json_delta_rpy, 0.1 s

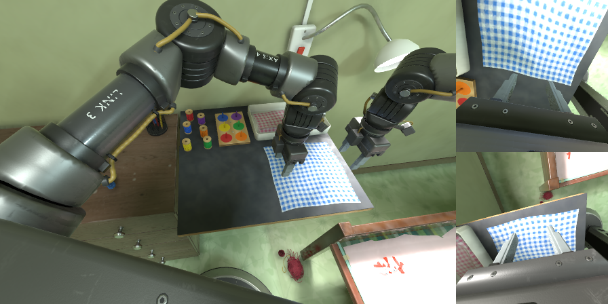R 569 -272 73, 0 0 -100, -94 -34 0, 60. L 495 -67 73, 0 0 -100, -94 -34 0, 60. Base. Camera 124 17 563, 60 14 -78, 23 -97 0

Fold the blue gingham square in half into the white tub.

{"right": {"position": {"x": 0.2, "y": -0.3, "z": -15.2}, "rotation": {"roll": 0.0, "pitch": 0.0, "yaw": -0.5}}, "left": {"position": {"x": 0.3, "y": 0.0, "z": -16.1}, "rotation": {"roll": 0.0, "pitch": 0.0, "yaw": -0.5}}}
